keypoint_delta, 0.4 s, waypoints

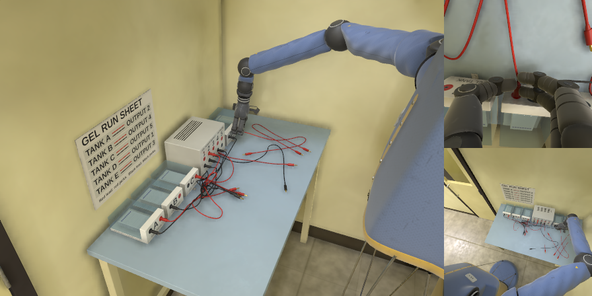R 72 973 1610, -9 99 4, -35 0 -94, 1, tips 0 -13 159, 15 8 159, -15 12 161. Base. Camera 1016, -1 55 83, 100 2 0

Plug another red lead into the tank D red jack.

R499500500504499507498499491t500495500i500509501m500505499 B500500500
